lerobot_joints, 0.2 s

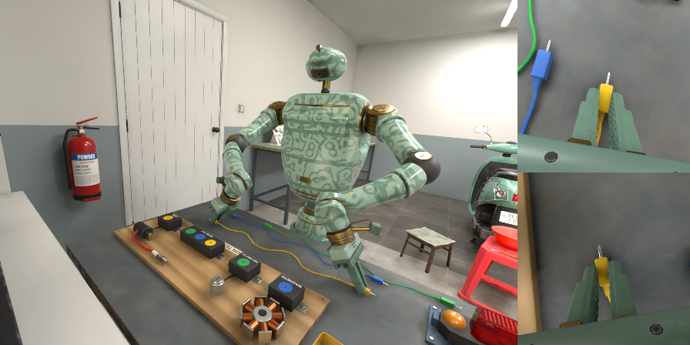R joints 68 10 -87 61 89 -125 6, 527 -170 17, 3 -53 -85, -100 -5 0, 12. L joints 68 39 -89 78 86 -113 -4, 500 369 16, -4 52 -85, 100 5 -1, 12. Torso joints 333. Base. Camera 1084 470 423, -76 -60 -24, -63 77 7
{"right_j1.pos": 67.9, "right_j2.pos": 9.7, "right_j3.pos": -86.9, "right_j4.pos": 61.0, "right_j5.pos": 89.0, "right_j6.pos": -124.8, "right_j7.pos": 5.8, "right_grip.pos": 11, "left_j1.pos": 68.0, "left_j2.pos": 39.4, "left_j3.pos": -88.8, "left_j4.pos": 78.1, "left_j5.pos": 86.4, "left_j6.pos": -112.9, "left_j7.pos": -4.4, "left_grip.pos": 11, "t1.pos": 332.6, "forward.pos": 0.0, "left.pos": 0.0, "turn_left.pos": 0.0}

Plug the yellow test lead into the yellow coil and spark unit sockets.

{"right_j1.pos": 69.0, "right_j2.pos": 10.9, "right_j3.pos": -86.4, "right_j4.pos": 63.9, "right_j5.pos": 91.6, "right_j6.pos": -127.5, "right_j7.pos": 8.3, "right_grip.pos": 0, "left_j1.pos": 69.3, "left_j2.pos": 40.3, "left_j3.pos": -88.7, "left_j4.pos": 80.2, "left_j5.pos": 88.8, "left_j6.pos": -115.6, "left_j7.pos": -2.5, "left_grip.pos": 0, "t1.pos": 332.6, "forward.pos": 0.1, "left.pos": 0.0, "turn_left.pos": 0.0}
